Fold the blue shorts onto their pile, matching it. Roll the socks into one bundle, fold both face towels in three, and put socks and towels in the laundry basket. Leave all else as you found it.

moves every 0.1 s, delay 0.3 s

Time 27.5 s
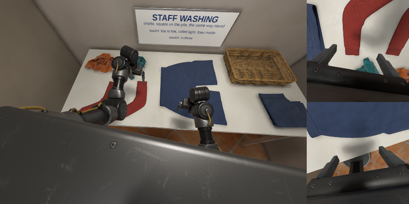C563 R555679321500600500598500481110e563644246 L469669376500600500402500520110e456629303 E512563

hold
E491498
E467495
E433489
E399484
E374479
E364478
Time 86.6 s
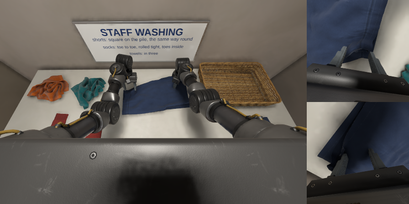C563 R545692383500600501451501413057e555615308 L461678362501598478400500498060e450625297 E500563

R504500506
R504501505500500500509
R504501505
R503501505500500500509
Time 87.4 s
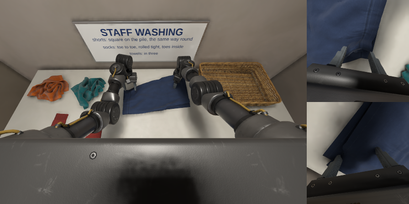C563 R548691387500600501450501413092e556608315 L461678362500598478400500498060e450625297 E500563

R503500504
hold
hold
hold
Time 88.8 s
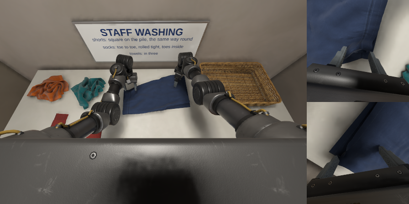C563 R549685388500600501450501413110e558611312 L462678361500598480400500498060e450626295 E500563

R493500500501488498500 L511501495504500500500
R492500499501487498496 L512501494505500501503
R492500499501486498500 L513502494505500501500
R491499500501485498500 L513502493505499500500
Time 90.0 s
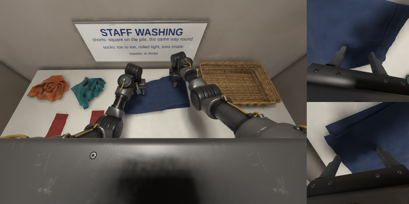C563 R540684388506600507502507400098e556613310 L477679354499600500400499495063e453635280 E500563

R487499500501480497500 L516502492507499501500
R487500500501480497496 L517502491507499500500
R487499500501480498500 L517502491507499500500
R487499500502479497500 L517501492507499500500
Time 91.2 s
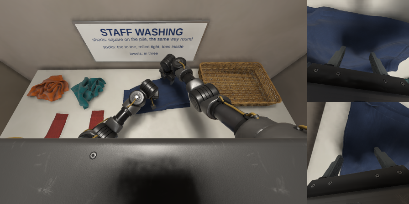C563 R525683387506598519574508434086e555613310 L496681345497596527400499492066e444639274 E500563

R488499500501481498500 L514501492506499500500
R488500500501482498496 L514501492506500501500
R488499500501483498500 L514501493505500501500
R489500499501484498500 L514501494505500500500
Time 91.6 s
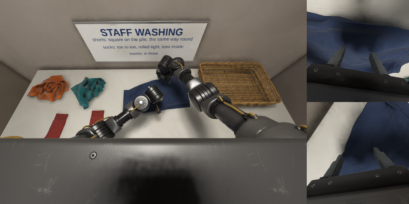C563 R520683387505597523589506456082e555612311 L502682341496593535400500490066e441638277 E500563

R490499499501484498500 L514500494505499500500
R490500499501485498496 L512500494505499500500
R490499500501486498500 L511500494505500500500
R491500500501486498500 L510501494504500500500
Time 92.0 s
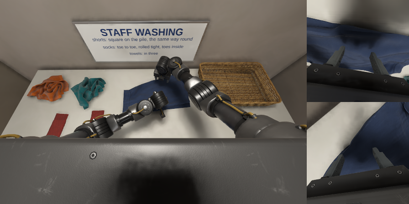C563 R516683387502597525597504477078e554611312 L508682339495591542401499490069e441636281 E500563

R492499500501487499500 L510501494504500500500
R493499499501488499496 L510500495504499500500
R493499499501490499500 L509500496504500500500
R494500499501491499500 L507500496503500500500
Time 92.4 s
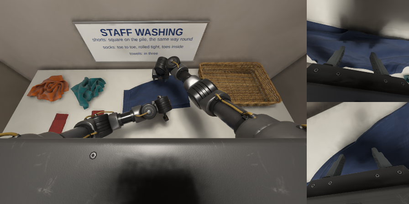C563 R512683387499596526600501497074e553609313 L512683337495588548401500489069e442633285 E500563

R496500500501494499500 L504500497
R498500500
L500500500
hold
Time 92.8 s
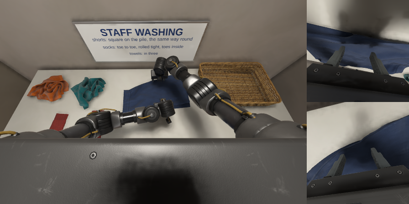C563 R510683386497596528599500510070e553609313 L515683335494585552401500489069e443632288 E500563

hold
R500504500 L500504501
R500508500 L500507502
R500512499 L500511504
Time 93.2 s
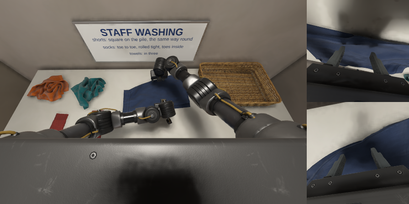C563 R510683387497596528599500511070e553609313 L515683335494585552401500489069e443632288 E500563

R500513499 L500512504
R500512499 L500512504
R500510499 L501510503
R500506500 L501506502
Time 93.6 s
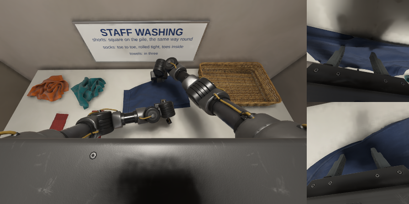C563 R510687386497596528599500511070e551609313 L515686336494585552401500489069e444632287 E500563

hold
hold
hold
hold
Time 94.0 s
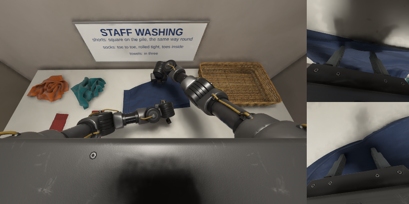C563 R510690386497596528599500511070e550608313 L515689337494585552401500489069e445632287 E500563

hold
R500501500 L499501501
R500503500 L499503501
R500503501 L499503502
R500503501 L500503502
R499503501 L500502502
R500504501 L500503501
R500503501 L500503501
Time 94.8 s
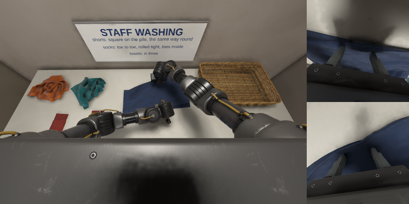C563 R510691387497596528599500511070e549608313 L515690338494585552401500489069e445632287 E500563

hold
R500503501 L500502502
hold
R500504501 L500503502
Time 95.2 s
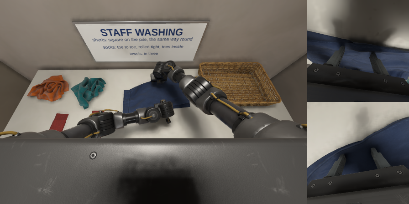C563 R509691387497596528599500511070e548607314 L515691338494585552401500489069e445632287 E500563

R501504501500500500492 L500503502500500500494
R501503500
hold
R501504500
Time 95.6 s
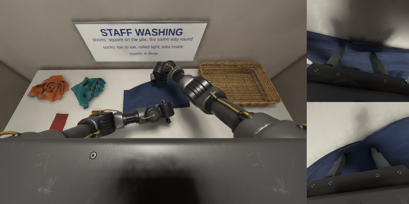C563 R509691388497596528599500511070e547606314 L515691339494585552401500489069e445632287 E500563

R501504500499500500495 L499503501500500500494
hold
hold
hold
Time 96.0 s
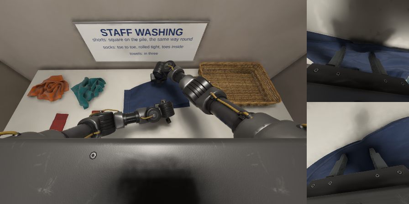C563 R509691387497596528599500511058e547606314 L515691339494585552401500489058e445632288 E500563

R501505500500500500493 L499504502499500500494
R501504500
hold
hold
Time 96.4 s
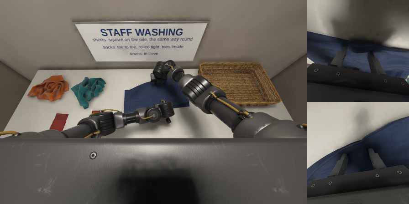C563 R509691388497596528599500511051e547606314 L515691339494585552401500489052e445632288 E500563

R501505500500500500494 L499503501500500500494
L499504501
hold
R501504499
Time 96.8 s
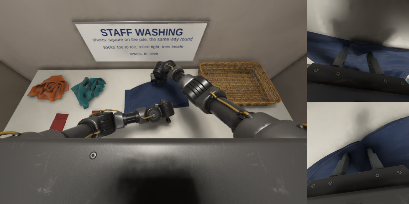C563 R509691388497596528599500511045e547606314 L515691339495585552401500489046e445632287 E500563

R501504499499500500494 L499504501499499500494
R501505500
hold
L499504501500500501500
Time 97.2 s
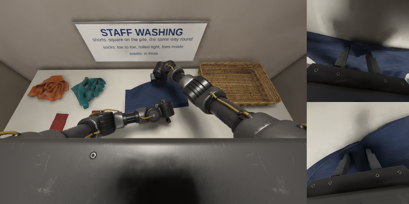C563 R509691388497596528599500511040e547606314 L515691339495585552401501489041e445632288 E500563

R501504500500500500494 L499504501500500501493
hold
hold
R501505499 L498505501
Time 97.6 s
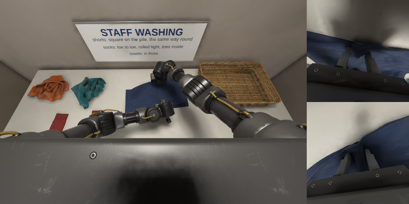C563 R509691388497596528599500512034e547606315 L516691339494585552401500488034e446632288 E500563

R501505499499501500493 L498505501499500500494
hold
L499504501
hold
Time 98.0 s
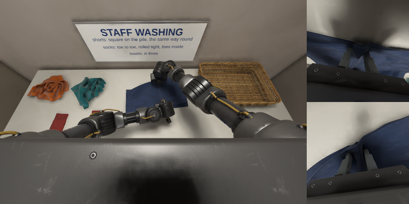C563 R509691388497596528599500512028e547606314 L515691339494585552401500488029e446632288 E500563

R501505499500500499494 L499504501500500500494
hold
L498505501
hold
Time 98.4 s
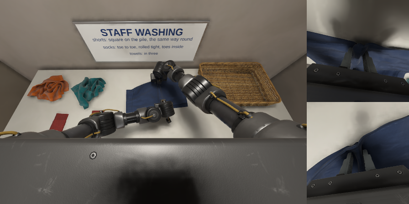C563 R509691388497596528599500511023e547606314 L515691339494585552401500488023e446632288 E500563

R501504499499500500493 L498504501499500500493
R501505500
R501505500499500500494 L499505501499500500493
hold
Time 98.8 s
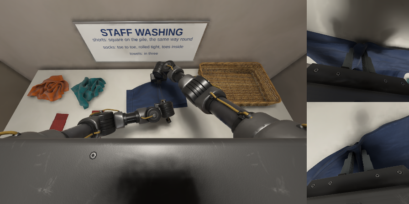C563 R509691388497596528599499511017e547606314 L515691339494585553401500488017e445632288 E500563

R502505499500500500493 L499504500500500501494
R502504499500500500493
R502505500 L499505501499500500494
L499505501499500500495
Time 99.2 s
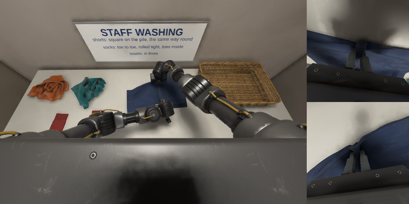C563 R509691388497596528599500511010e546606315 L515691339494585552401501488011e446632288 E500563

L499505500499500500495
L499504501499500500495
R502504500 L499504501499500500495
L499505501
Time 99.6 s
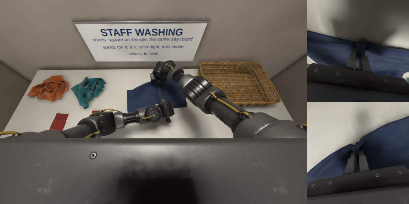C563 R509691388497596528599500512008e547606315 L515691339494585552401500488010e446632288 E500563

hold
hold
hold
hold
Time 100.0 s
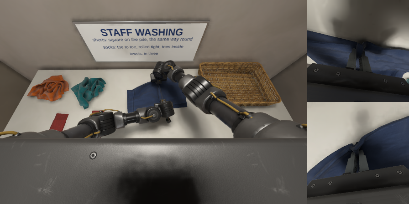C563 R509691388497596528599500512008e547606314 L515691339494585552401500488010e445632288 E500563

L499504501
R502498500e498493500 L499498501e500495499
R502489500e498484500 L499490501e500486499
R501479500e500477500 L500479500e500478499
R500473499e502477499 L500472499e500475500
R500470499e503477499 L500469499e499474501
R500473499e501476500 L500473499e500475501
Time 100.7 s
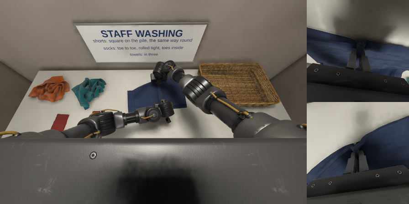C563 R509692387497596528599500511008e547606313 L515691339494585552401500488010e445632286 E500563

R500480500e497474501 L500480500e501476500
R501490500e495481501 Le502484499
Re496491501 L500497500
R500500500
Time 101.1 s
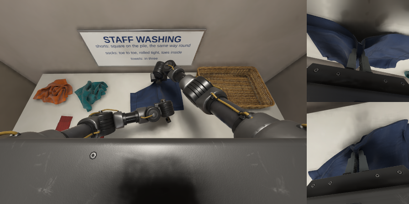C563 R509691387497596528599500511008e548606314 L515690339494585552401500488010e445632287 E500563

hold
hold
hold
L500500500
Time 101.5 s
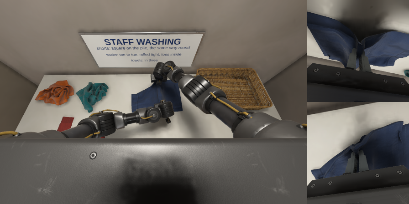C563 R510692387497596528599500511008e547606314 L515692339494585552401500488010e445632287 E500563

R501496500500501501500 L499497499501501501500
R502490500501504502500 L497491498502504502500
R505484500501506503500 L495485497502507503500
R506482499502507503500 L494482497502508503500
R506481499502507504500 L493481498502507504500
R506482498501507503500 L493482498502507504500
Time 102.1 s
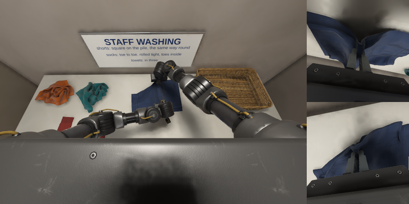C563 R510690387496596528600501508008e551609313 L514690338494584553400499491010e443632288 E500563

R506481499501507503500 L493482498502507503500
R505482499501507503500 L493482499502507503500
R506482499502507503500 L493481499502508503500
R506482498502507503500 L494482499502508503500
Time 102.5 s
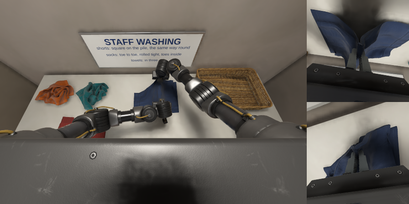C563 R512683387495595530600506499008e557613310 L512683338496583556400494501010e438630291 E500563

R506481498502508503500 L494482499503507503500
R506482497502508503500 L494482499503507503500
R506482498502508503500 L494481499503507503500
R506482498502507503500 L494481499502507503500
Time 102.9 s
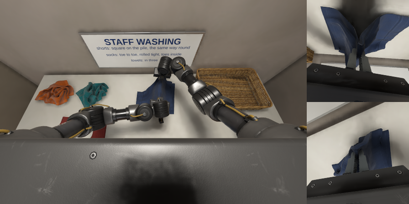C563 R515676386494594533599510490008e560617307 L509676337499581558401490512010e433628293 E500563

R505483498502508503500 L492482500502508503500
R504484499502509504500 L490484502501509504500
R504486499502509505500 L489486504501509506500
R504486500502509506500 L488487505501509507500
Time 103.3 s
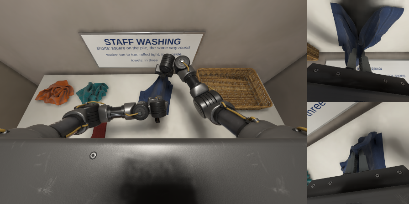C563 R517669385494593536597515480008e561620304 L507669337501579561403486520010e428627295 E500563

R504487500502510506500 L488487505501509506500
R504487500502510506500 L488487505501509506500
R503486500502510505500 L488486505501509506500
R503487499503510505500 L489486505501509506500
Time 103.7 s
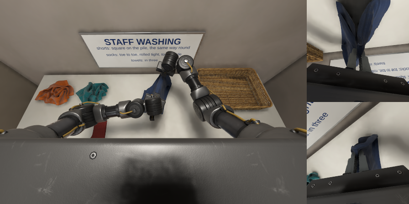C563 R519663385492592539593522469008e561623301 L503664339503579562408478532010e424628293 E500563

R503487499503510505500 L489486506502509506500
R504487498503510505500 L489486506502510506500
R504487498503510505500 L489487506502509506500
R503487498503510505500 L489487507502509506500
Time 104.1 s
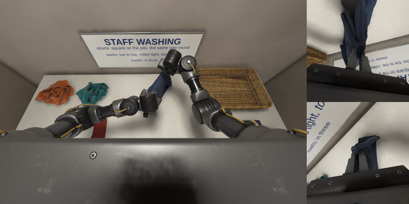C563 R520659385490590543586529458008e560625298 L498658341504578562414471543010e421629290 E500563

R503486498504510505500 L489486507503509506500
R503486498504510505500 L489486507503509506500
R503487498504510504500 L489487507503509505500
R503486498504510504500 L490487508503509505500
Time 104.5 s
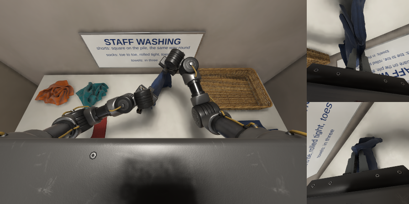C563 R521653384490588547577537448008e560627295 L494653344506577563423463552009e418630287 E500563

R503487497504510504500 L490487507503509505500
R502487496504510505500 L490486508503509506500
R502487496504509504500 L491486508503509506500
R502486496505509504500 L491486508504508505500
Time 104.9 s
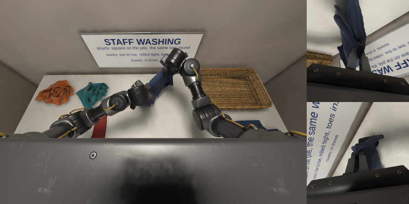C563 R522648383492584553567544441008e562629293 L490649346509575565433456559009e416632284 E500563

R502487496504509504500 L492487508504508505500
R502490496503509505500 L492489508503507506500
R503491496502508506500 L492491507502507506500
R503492495503506506500 L492492507502506506500
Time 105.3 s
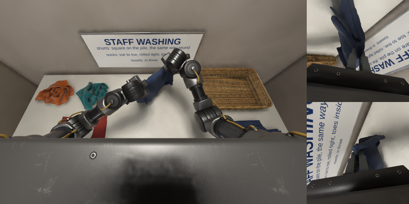C563 R523643382494581558557551436007e565630292 L486643350511573567443449565009e416634280 E500563

R502492494503506507500 L493493507503506506500
R502493494503506506500 L494492507503506507500
R501493494503507506500 L493492508503506507500
R501493495503506506500 L494492508503506506500
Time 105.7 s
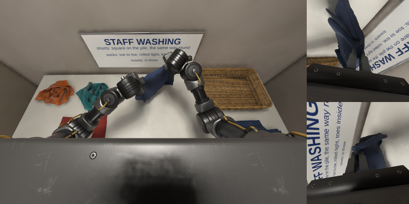C563 R524640380494578562546557432007e567631290 L483640353512572568454443568009e418635278 E500563

R502492494503506506500 L494493508503506506500
R501492494503506506500 L494492508504506506500
R501492494504506505500 L494492507504506505500
R501492494504506505500 L494492508504506505500
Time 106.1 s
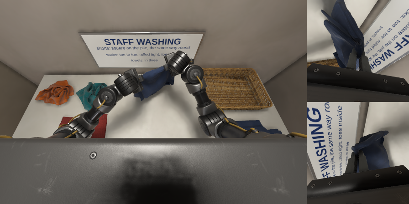C563 R524638378492576565536563431007e569633288 L481637356511570570465437569009e419636278 E500563

R501492494504506505500 L495493508504506505500
R500492493504506505500 L496492508504506505500
R500492494504506505500 L495492508504506505500
R500492494505506505500 L496492508504505505500
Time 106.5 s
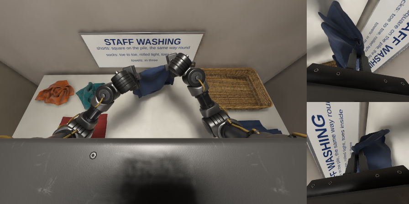C563 R525635376492572569526568432007e575632288 L479635359512568572475432568009e419636278 E500563

R500492494505506505500 L495491509505505505500
R499493493505506504500 L495492509505505504500
R498492494505505504500 L497494508505506504500
R499492493505505504500 L496492508506505504500
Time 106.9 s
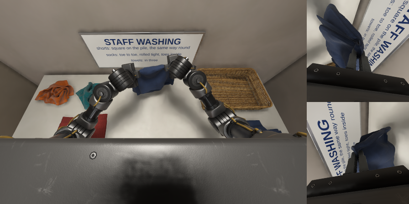C563 R525632374494567574515574434007e584629292 L477632362513565575485426566009e418635279 E500563

R498492493505505504500 L496492509505505504500
R498492493505505504500 L496492509505505503500
R499494495504504503500 L498494507504505502500
hold
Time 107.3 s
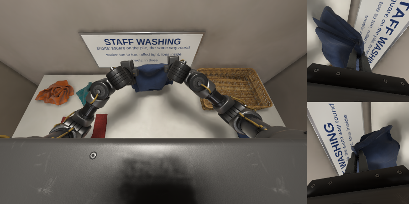C563 R524629371496562578507578438007e593621298 L475629366515560579493421561009e413633281 E500563

R500499498 L500498500501501501500
hold
L499499500
hold
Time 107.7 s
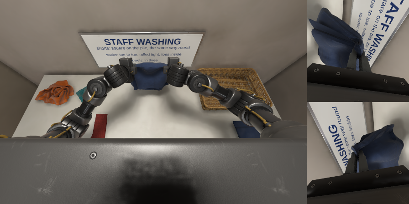C563 R524627369498558581502581442007e597615303 L475628368518557580499419558009e413633281 E500563

hold
hold
hold
hold
